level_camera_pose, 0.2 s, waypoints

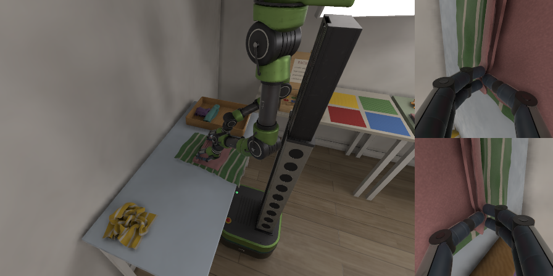R 14 928 1054, -74 62 28, -58 -79 22, 0, tips 0 -8 145, 12 7 148, -12 7 148. L -53 928 874, -74 62 28, 58 79 -22, 0, tips 0 6 145, 12 -7 147, -12 -8 148. Base. Camera 1760, 0 66 75, 100 0 0
R504732513426562528442421522000t500500500i500500500m500500500 L487732468426562528558579478000t500500500i500500500m500500500 B500500500

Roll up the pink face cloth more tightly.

R505732513428564527440423522000t500517491i500485492m500485493 L489732468428564527560577477000t500484491i500515493m500516492
